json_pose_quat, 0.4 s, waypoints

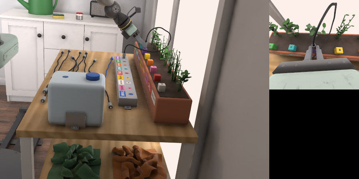R 737 128 142, 72 11 -69, 15 -99 0, 13. Base. Camera 540 -1276 470, 12 92 -37, 99 -9 10
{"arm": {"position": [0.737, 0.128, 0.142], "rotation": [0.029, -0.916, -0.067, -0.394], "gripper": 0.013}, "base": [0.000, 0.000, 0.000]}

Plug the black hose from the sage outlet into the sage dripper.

{"arm": {"position": [0.737, 0.127, 0.135], "rotation": [0.027, -0.921, -0.068, -0.383], "gripper": 0.000}}
